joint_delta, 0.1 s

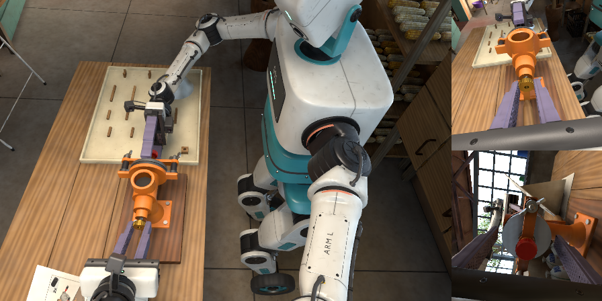R joints 63 31 -87 94 -4 26 -22, 444 133 159, 2 100 0, 0 0 -100, 104. L joints 108 72 -123 80 -20 79 80, 447 296 160, -2 -86 -50, -100 2 1, 27. Torso joints 355. Base. Camera 306 577 835, -6 -59 -80, -100 2 6

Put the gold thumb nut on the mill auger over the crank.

R500499500500500499500460 L500501501511499491505474 B500500500
